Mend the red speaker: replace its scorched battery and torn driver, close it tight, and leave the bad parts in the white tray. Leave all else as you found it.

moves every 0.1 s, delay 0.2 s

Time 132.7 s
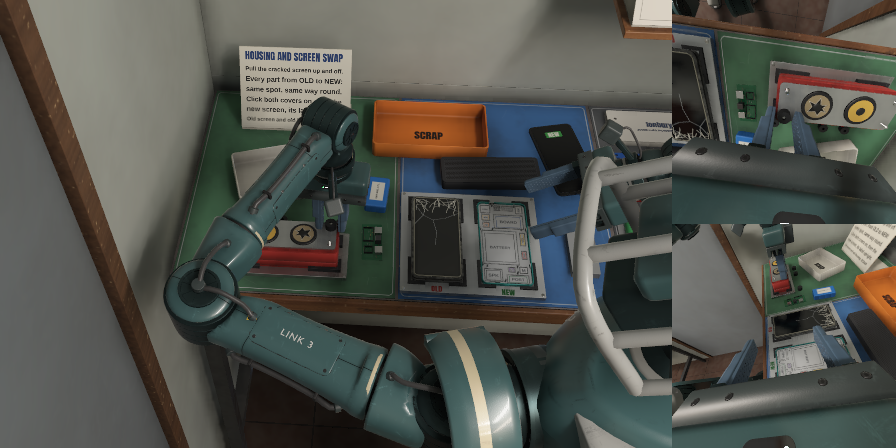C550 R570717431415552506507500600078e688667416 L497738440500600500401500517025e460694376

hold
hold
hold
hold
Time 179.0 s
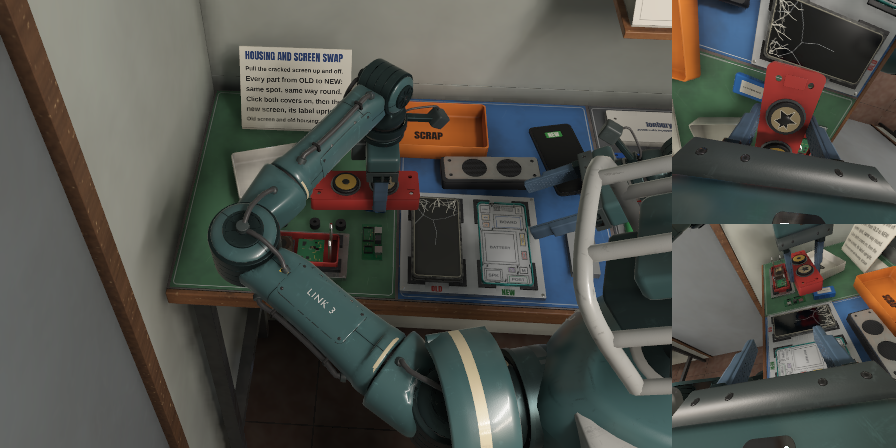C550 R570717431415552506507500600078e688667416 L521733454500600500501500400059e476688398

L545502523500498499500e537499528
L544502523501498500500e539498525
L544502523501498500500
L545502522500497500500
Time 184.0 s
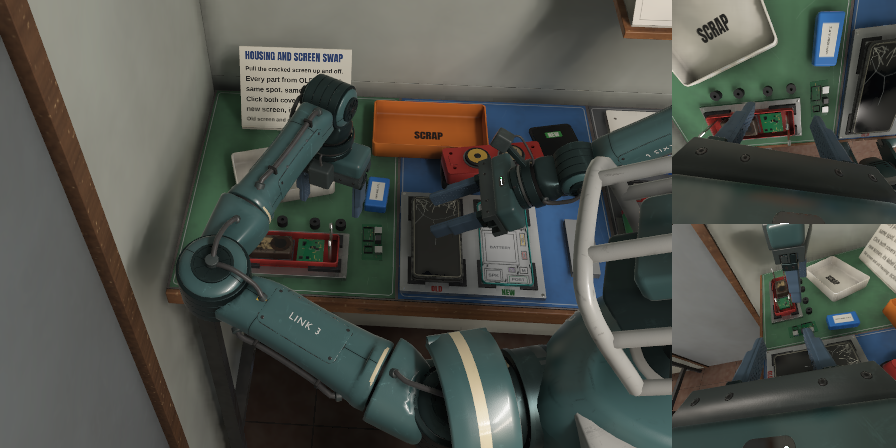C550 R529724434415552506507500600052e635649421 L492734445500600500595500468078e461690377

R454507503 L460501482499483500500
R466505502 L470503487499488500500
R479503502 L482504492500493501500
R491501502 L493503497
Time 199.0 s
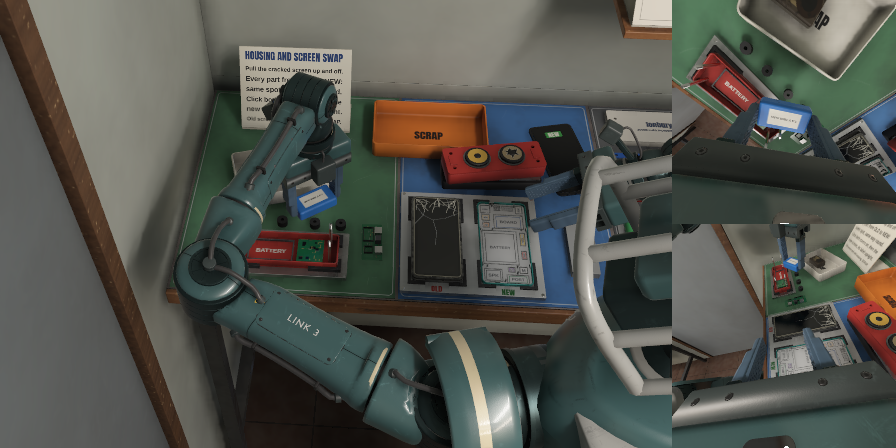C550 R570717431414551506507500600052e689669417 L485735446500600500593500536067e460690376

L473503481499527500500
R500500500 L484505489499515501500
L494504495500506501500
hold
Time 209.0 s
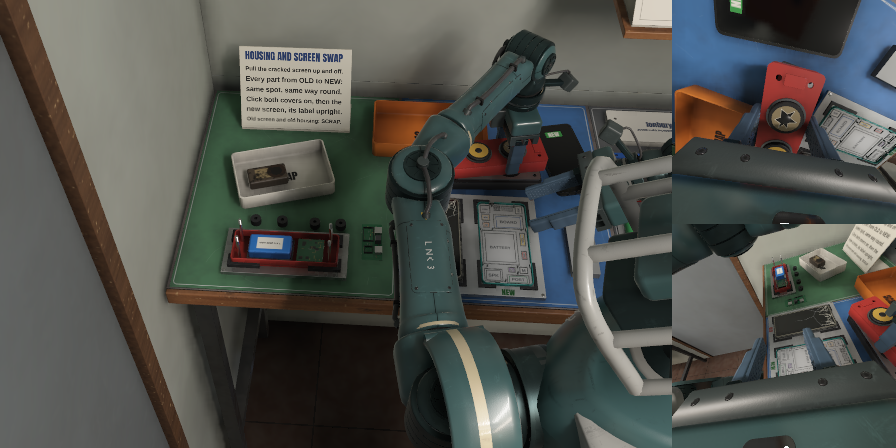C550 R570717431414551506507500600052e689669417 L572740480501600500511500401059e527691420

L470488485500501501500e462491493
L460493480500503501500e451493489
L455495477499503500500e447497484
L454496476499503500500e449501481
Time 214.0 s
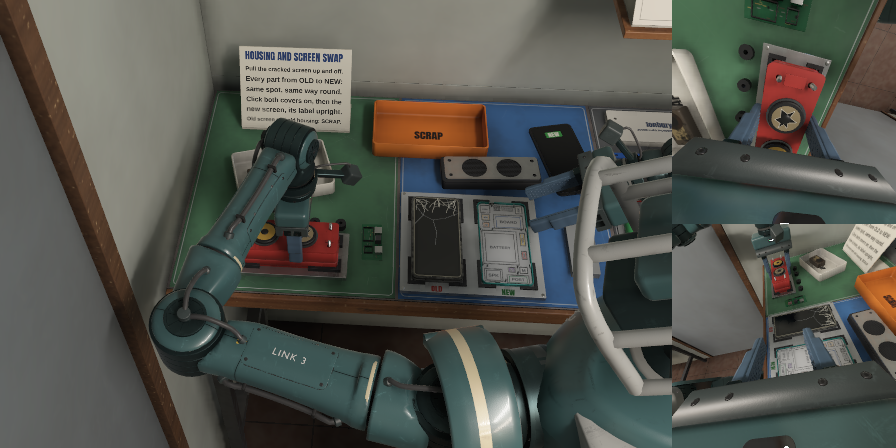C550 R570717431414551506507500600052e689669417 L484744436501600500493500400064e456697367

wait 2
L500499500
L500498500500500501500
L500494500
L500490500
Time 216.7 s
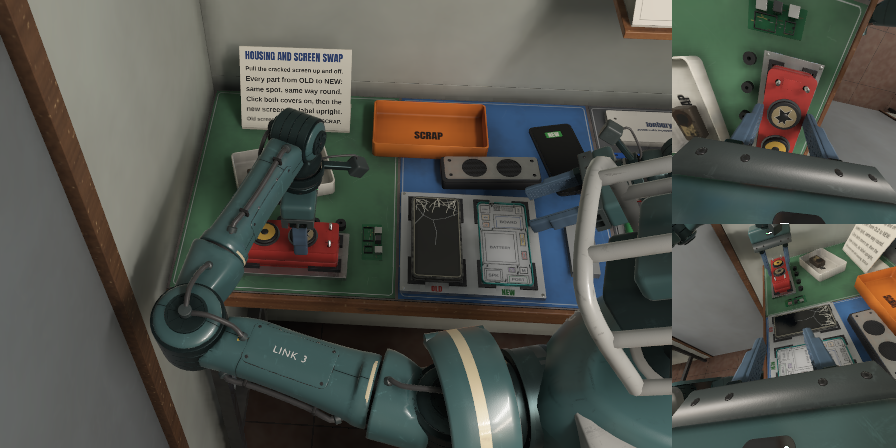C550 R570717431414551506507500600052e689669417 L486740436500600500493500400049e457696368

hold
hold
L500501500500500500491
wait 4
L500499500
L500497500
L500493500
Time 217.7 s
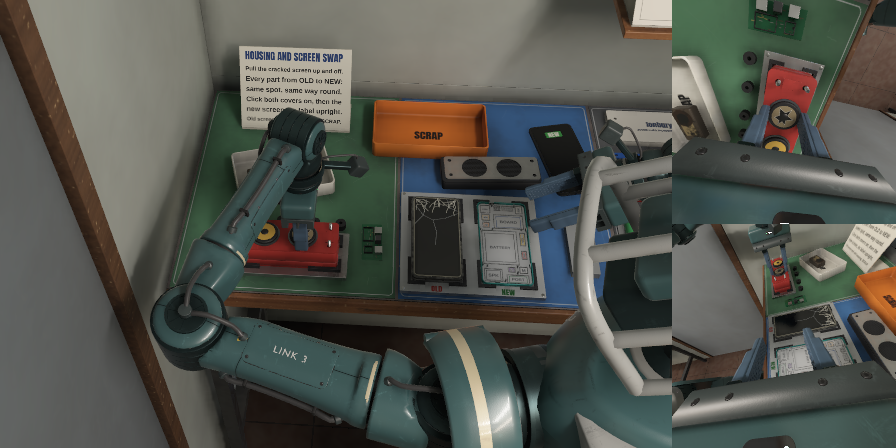C550 R570717431414551506507500600052e689669417 L486740436500600500493500400040e457696368

L500489500
L500486501
L500483502500499500500
L500484509500498500500
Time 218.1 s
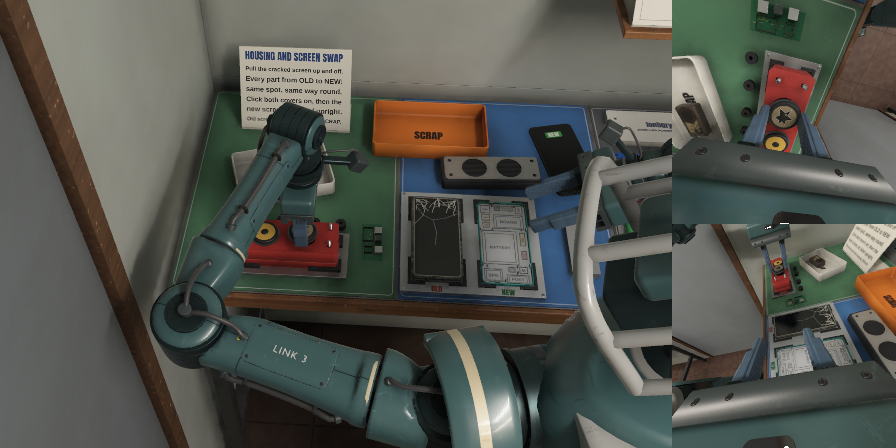C550 R570717431414551506507500600052e689669417 L486735436500600500493500400040e457695369

L500487518500497500500
L500494531500495500500e512492527
L500500541500492500500e516493532
L500505545500491500500e520496536
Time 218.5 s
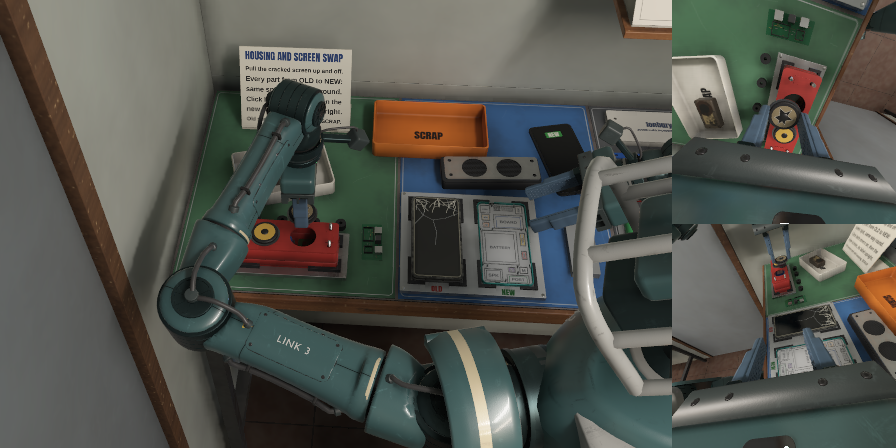C550 R570717431414551506507500600052e689669417 L486730444500600500498500400040e460692376

L500509546501491500500
L500511545501492500500
L500513544500492500500
L500513542500492501500
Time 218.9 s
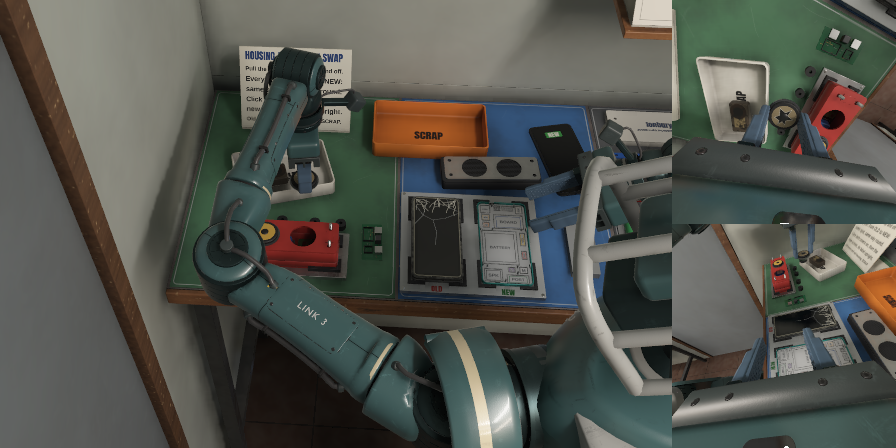C550 R570717431414551506507500600052e689669417 L486733464501600499511499401040e470691392

L500512537501493501500
L499508527501495501500
L499505516501497500500
L500503507
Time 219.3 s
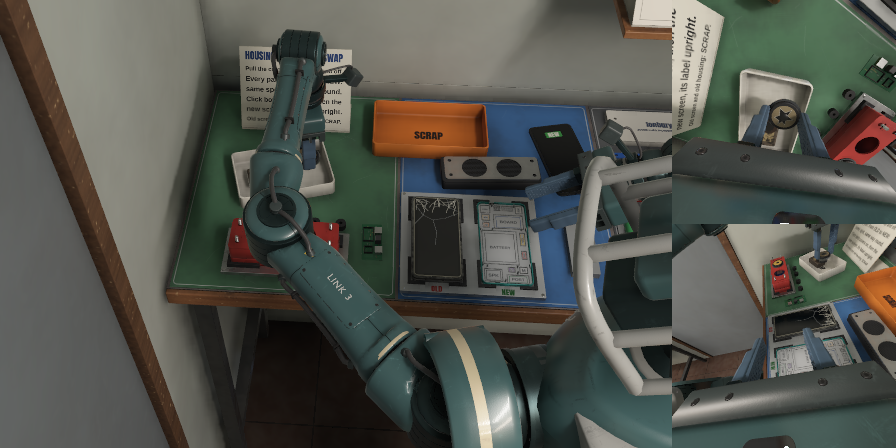C550 R570717431414551506507500600052e689669417 L487738479500600499521499402040e484692405

L500501502
hold
hold
L499503500
L499507500
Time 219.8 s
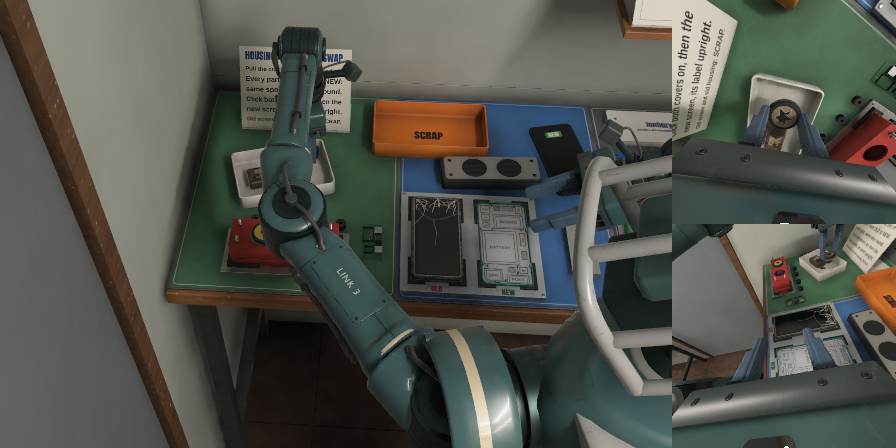C550 R570717431414551506507500600052e689669417 L487738481500600500522500402040e486693406

L499511500
L500513500
L500514500
L500514500
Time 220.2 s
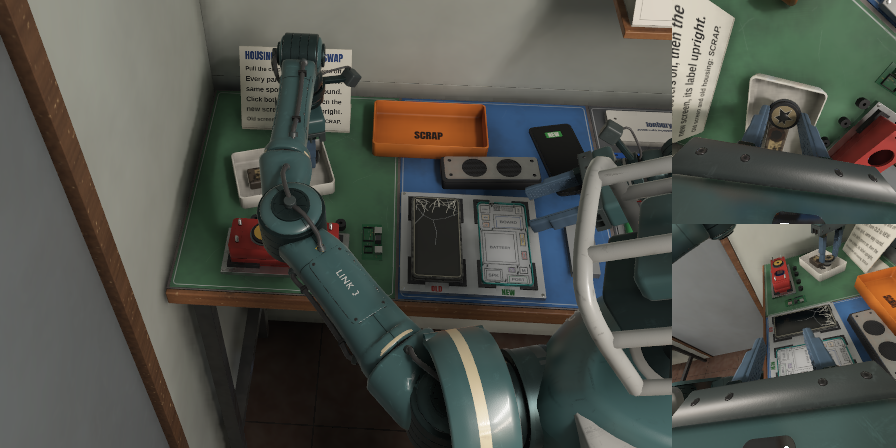C550 R570717431414551506507500600052e689669417 L486743481500600500522500402040e485695406

L500510500
L500506500500500500510
L500503500500500500508
hold
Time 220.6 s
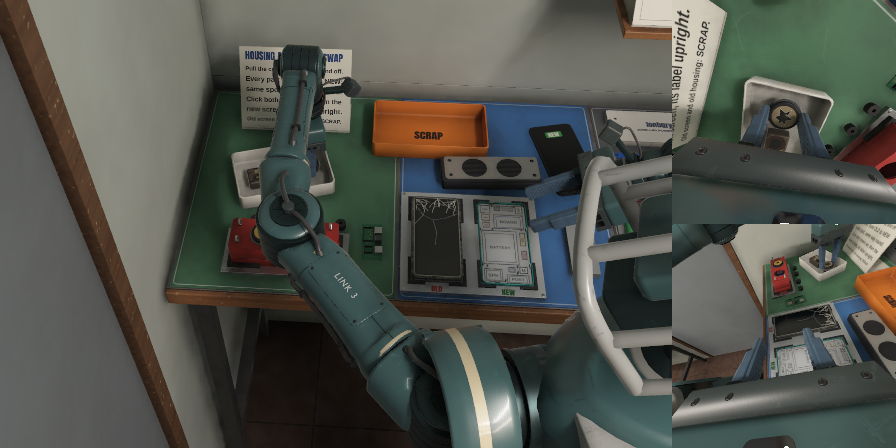C550 R570717431414551506507500600052e689669417 L486747481500600500522500402043e485697406

hold
hold
hold
R507501503500502500506
R515502508500505500500
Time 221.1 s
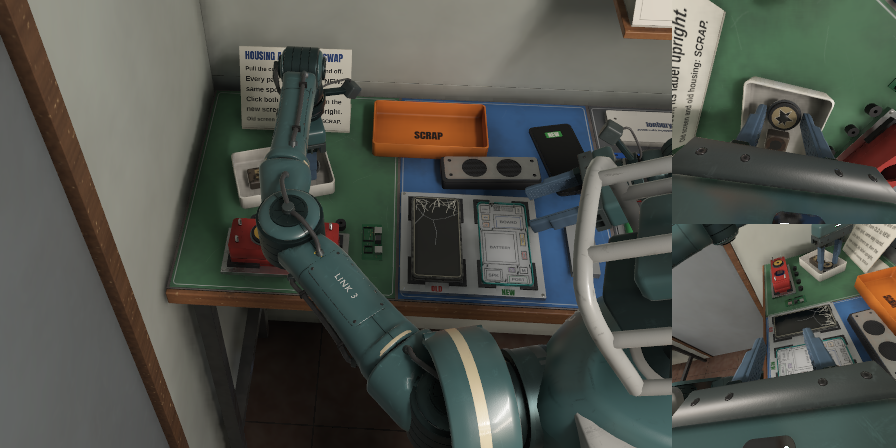C550 R570717431414551506507500600052e689669417 L486748481500600500522500402048e485697406

R529504515500509500500
R540506521500512500500
R546507524500514500500e539531471
R548508525500515500500e540543468
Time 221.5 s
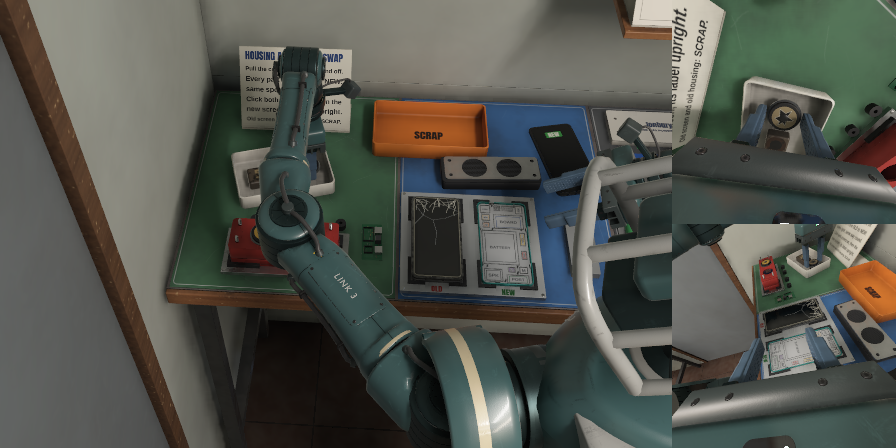C550 R582719437416551516519500598058e699672409 L486748481500600500522500402048e485697406

R550509527500516500500e534543465
R550508527500515500500
R550508527500515500500
R549508526500515500500
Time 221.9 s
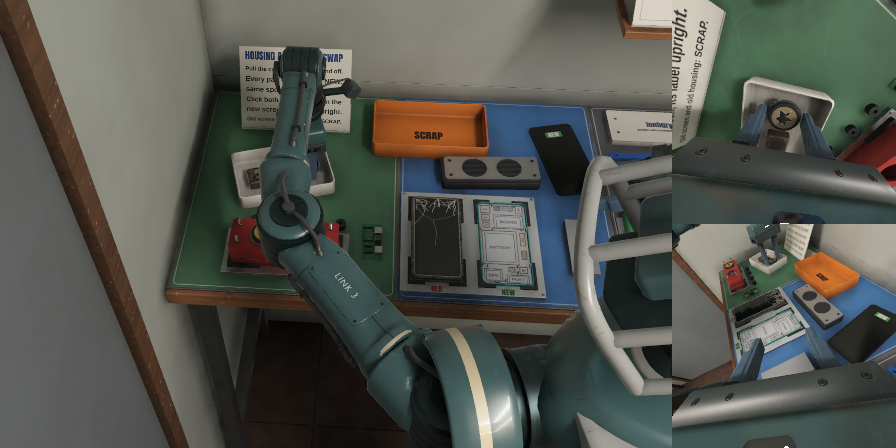C550 R604722448421551535541500591058e713690394 L486747481500600500522500402048e485697406

R550508526500515499500
R550508526500515499500
R551508526499516498500
R552509525497515496500
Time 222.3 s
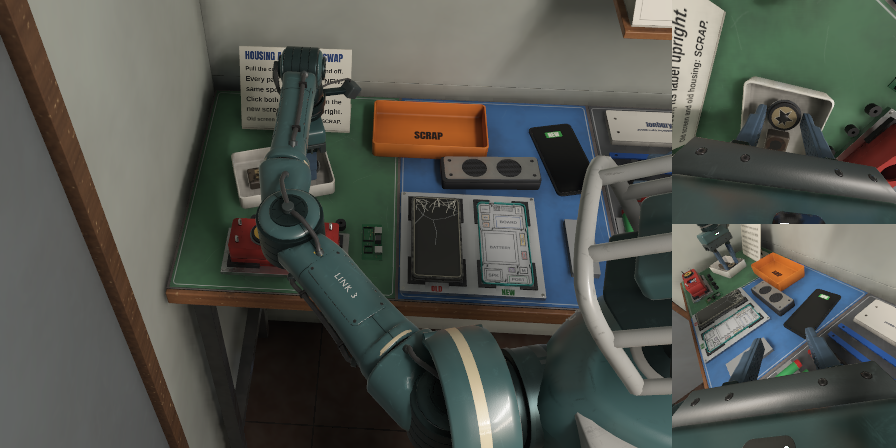C550 R626726459431551552560500580058e719700379 L486748481500600500522500402048e485697406

R551509525494515494500e500510490
R552510524492515493500
R552510524491515493500
R553511523491516493500
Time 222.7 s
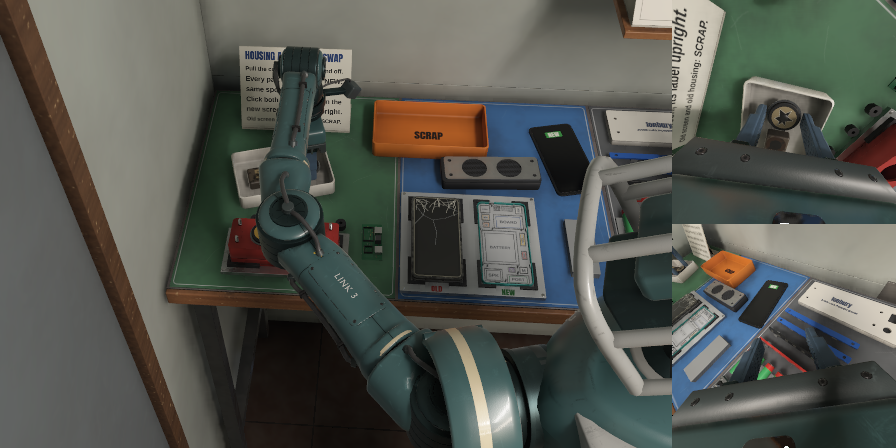C550 R649730469449560561577501564058e720705374 L486748481500600500522500402048e485697406

R552511523491516493500
R552510523490515493500
R550509522490515494500
R546509520491514495500
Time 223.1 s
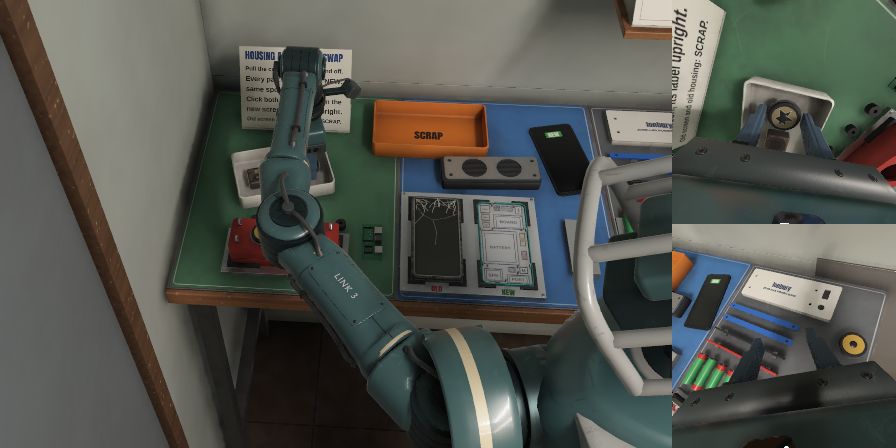C550 R672735478469573561589500545058e719702377 L486747481500600500522500402048e485697406

R535508515493510497500
R521505509496506498500
R510503504498503499500
hold
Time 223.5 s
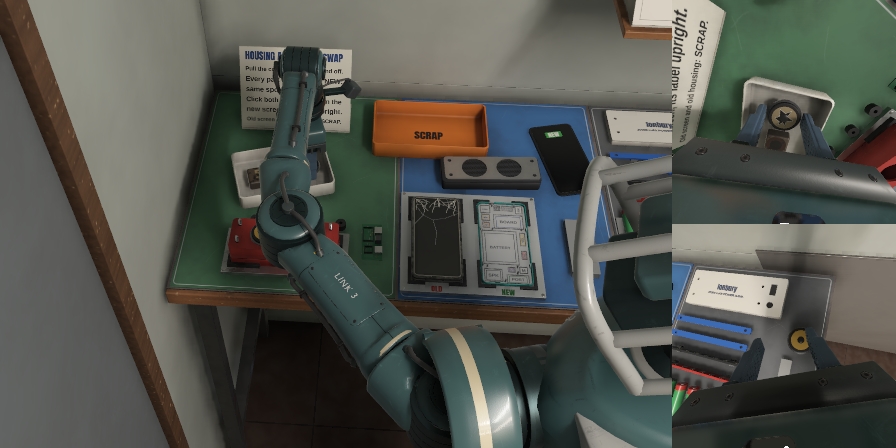C550 R687738484482581556595500531058e718699382 L486747481500600500522500402048e485697406

hold
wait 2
R502501500
R505503501
R507504501
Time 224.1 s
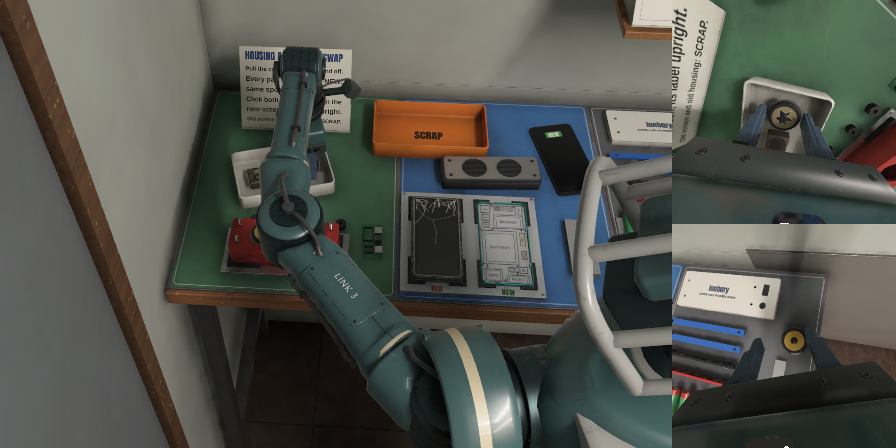C550 R688738485483581556595500530058e718699382 L486747481500600500522500402048e485697406

R506506501
R504510500
R501515500
R500517500
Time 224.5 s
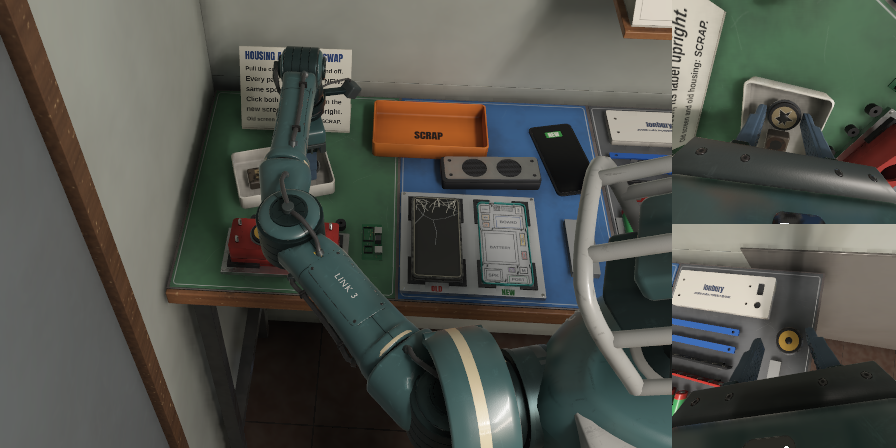C550 R691740485482581556595500530058e718699381 L486747481500600500522500402048e485697406

R499516500
R500512500
R500507500
R500503500
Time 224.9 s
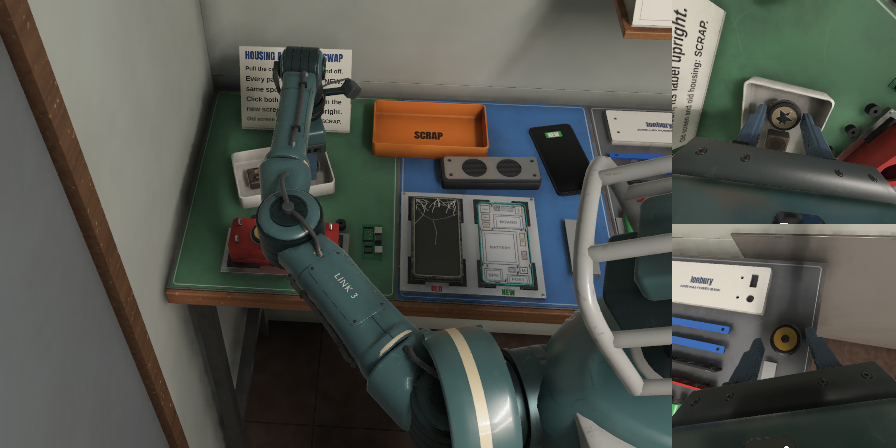C550 R691747485483581556595500530058e718700381 L486747481500600500522500402048e485697406

R500501500
hold
R500500500500500500480
hold
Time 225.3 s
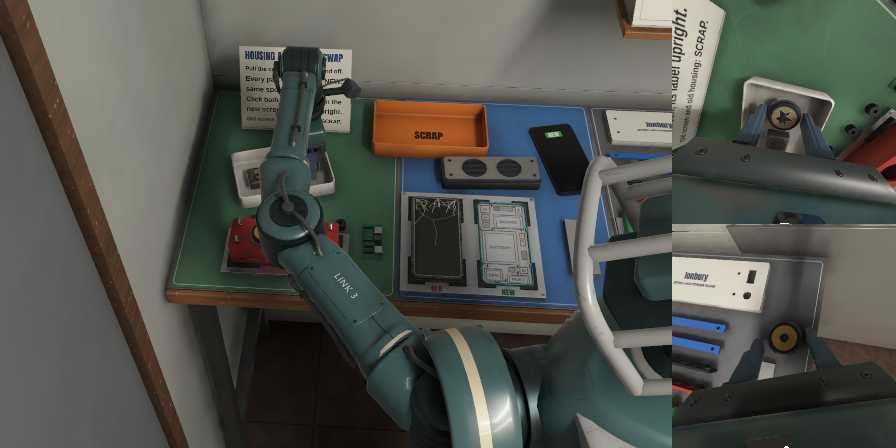C550 R691749485483581556595500530058e718700381 L486747481500600500522500402048e485697406

hold
hold
hold
hold
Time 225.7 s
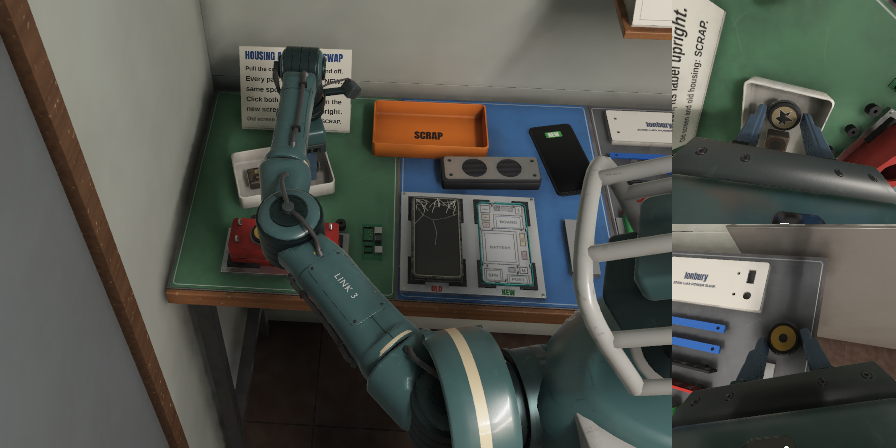C550 R691749485483581556595500530045e718700381 L486747481500600500522500402048e485697406

hold
R500500500500500500490
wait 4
R500498500
R500496500
R500492500
R500489500
R500486500
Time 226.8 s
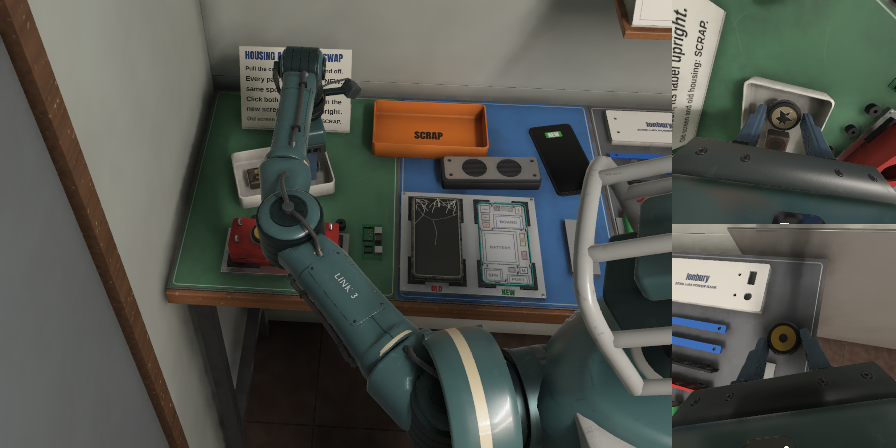C550 R691747485483581556595500530045e718700381 L486747481500600500522500402048e485697406

R500483500
R500481500
R498481500
R488483499500499500500
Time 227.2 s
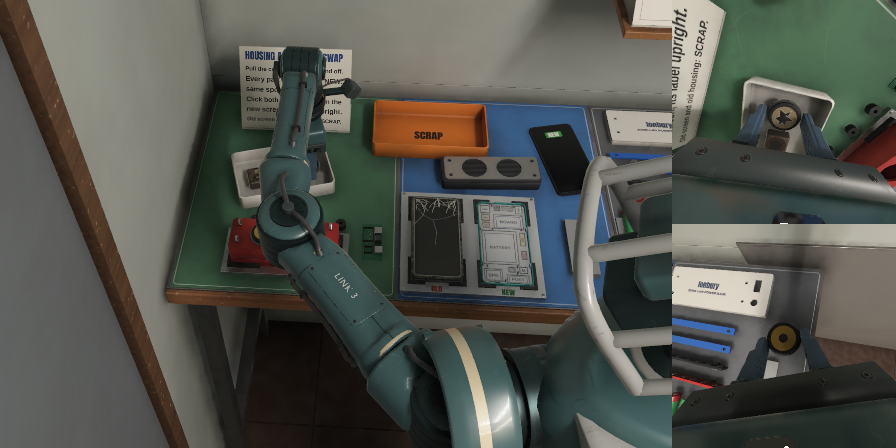C550 R691740485483581556595500530045e718699381 L486747481500600500522500402048e485697406

R475485497500497500500
R462490496500494500500
R451496495500492500500
R446500494500492500500
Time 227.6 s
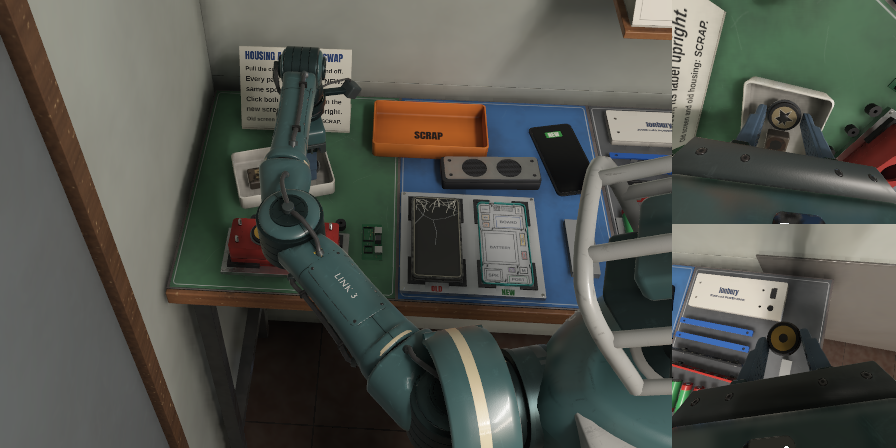C550 R681734484480581555594500534045e718697384 L486747481500600500522500402048e485697406

R446501494500492500500e492487518
R447500494500492500500e491485520
R447499494500492500500e489485522
R447500493499492501500e486485524
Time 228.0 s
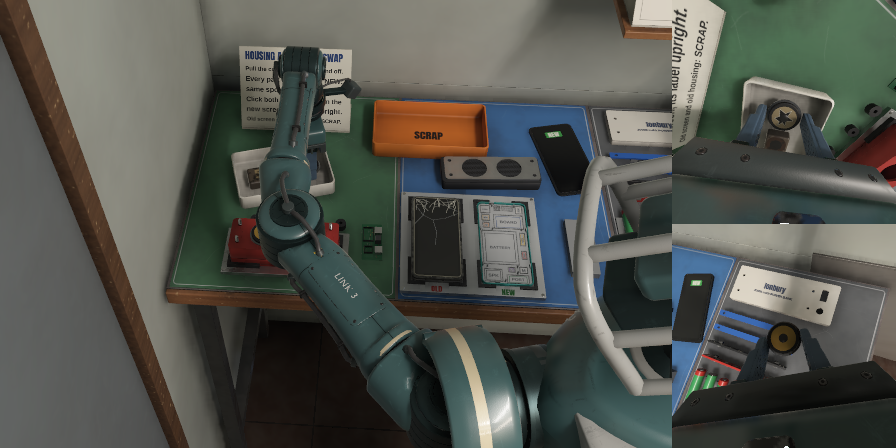C550 R658734482474581552589499545045e715692392 L486747481500600500522500402048e485697406

R447500494500492501500 Le500498500
R447500494500492500500
R447500493500492500500
R447500493500492500500
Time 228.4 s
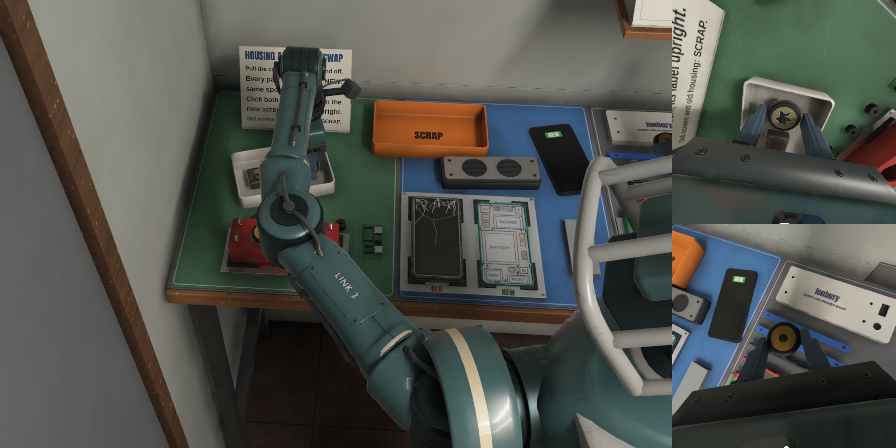C550 R634734480468581548583500555045e708685403 L486747481500600500522500402048e485696406

R447499494500492500500
R447499494500492501500
R447500494500492501500e468488526
R447500494500492500500e463488526
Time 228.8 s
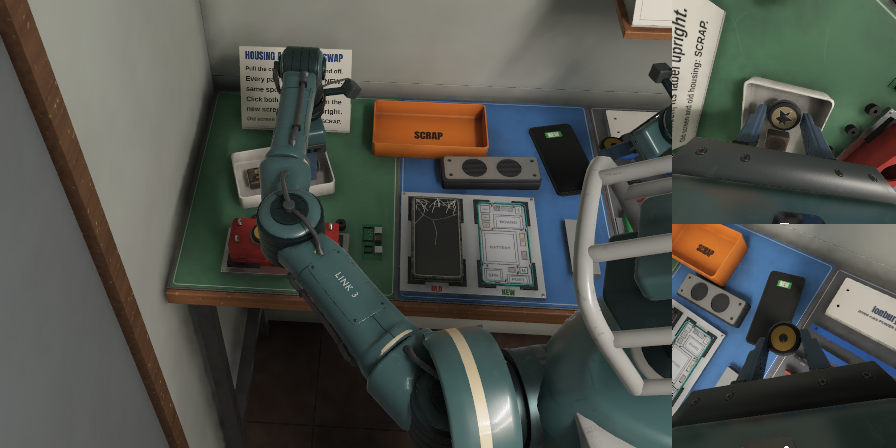C550 R611733478462581544576500565045e696680416 L486748481500600500522500402048e485697406

R448499494500492500500e463489523
R448500493500492500500
R448500494500492500500
R447500494500492501500
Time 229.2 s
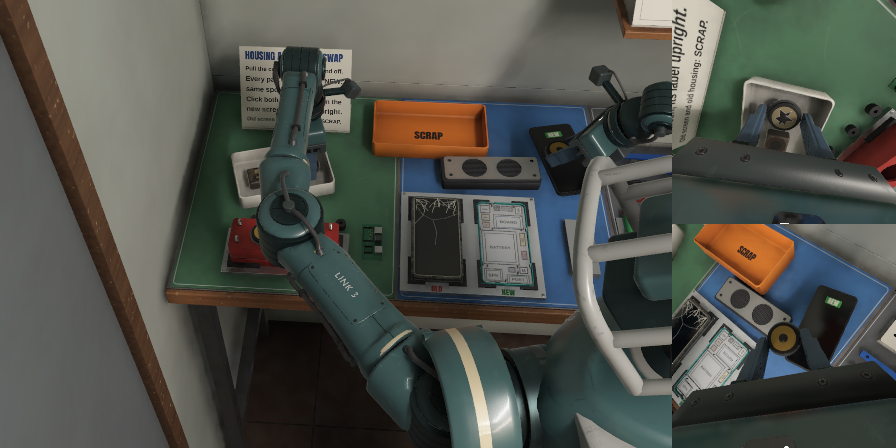C550 R588734475458582539568500574045e680676426 L486747481500600500522500402048e485697406

R447499494500492501500
R448499494501493500500
R447499494501492500500e455499510
R447500494500492501500
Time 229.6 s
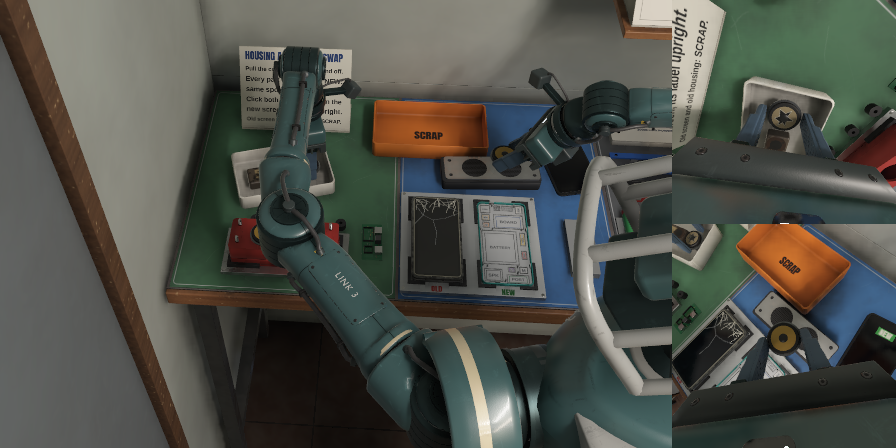C550 R564734473453582534559500581045e661676434 L486747481500600500522500402048e485697406

R447500494500492501500
R449500494500492500500
R448499494501492500500
R448500494501493500500
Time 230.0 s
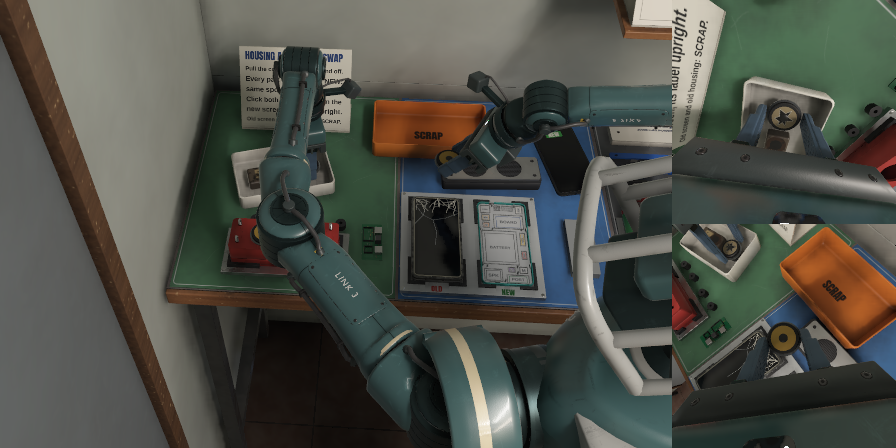C550 R541734471449582527548500588045e641678437 L486747481500600500522500402048e485697406

R449501494500493501500
R457506495500494501500
R468512497501495501500
R483517499
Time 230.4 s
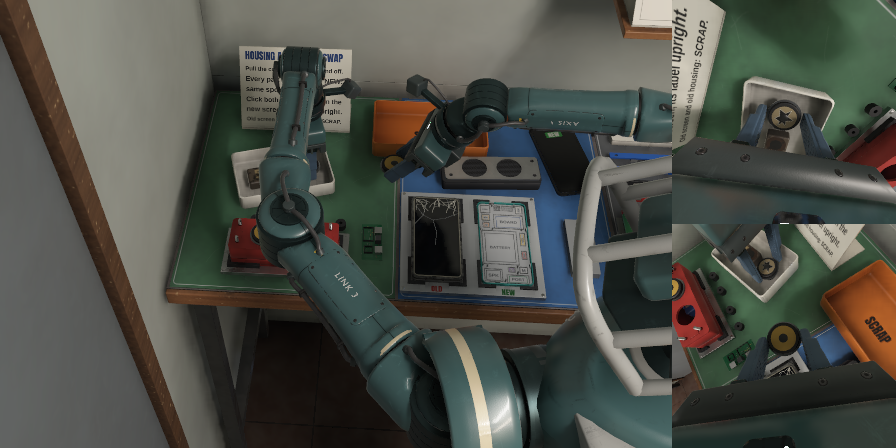C550 R520735468446582522539501592045e621684435 L486748481500600500522500402048e485697406

R494519500
R500518501500500500500
R501515500
R501510500
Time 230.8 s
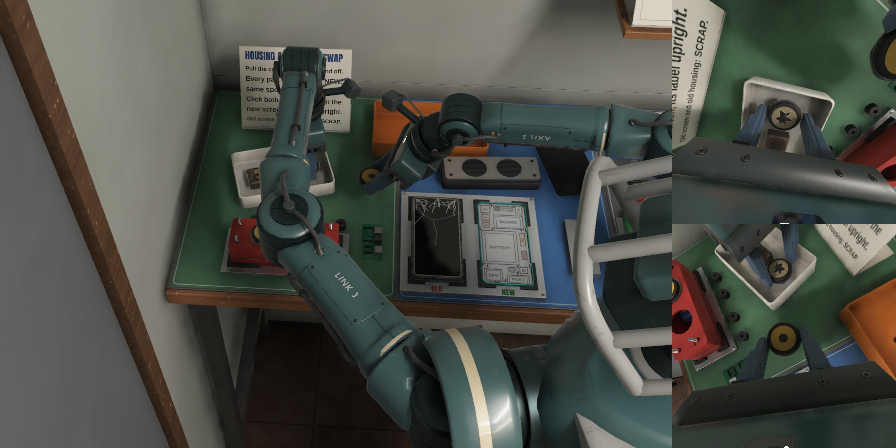C550 R515743468446581521536500593045e616690435 L486747481500600500522500402048e485697406

R500505500
R500502500
hold
hold
